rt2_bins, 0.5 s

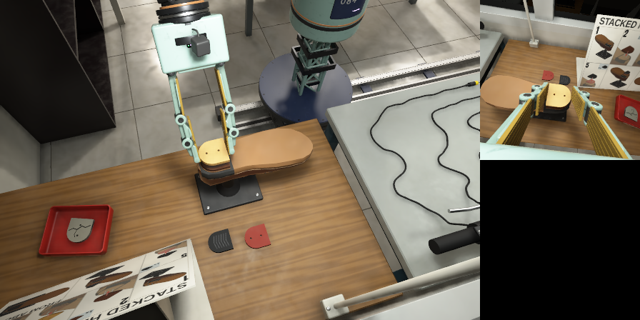R 667 -617 989, 58 0 -82, 0 -100 0, 58. Camera 1012 -660 1555, -46 14 -88, 28 96 1

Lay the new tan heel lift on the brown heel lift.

0 128 128 118 128 128 128 184
